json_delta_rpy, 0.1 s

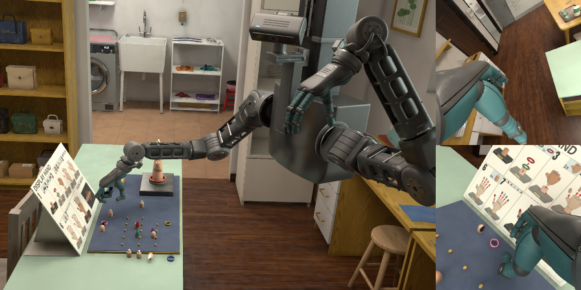R 570 -436 89, -1 16 -99, 100 -4 -1, 20, tips 16 22 107, 17 72 108, 6 43 74, -10 40 66. L 338 408 672, 0 0 -100, -100 0 0, 96, tips 15 12 123, 21 -106 124, 4 -106 125, -13 -107 122. Base. Camera 980 1189 980, -44 -83 -35, -89 45 7

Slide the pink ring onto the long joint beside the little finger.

{"right": {"position": {"x": 9.3, "y": 5.7, "z": -13.8}, "rotation": {"roll": 1.8, "pitch": -0.1, "yaw": 0.8}}}
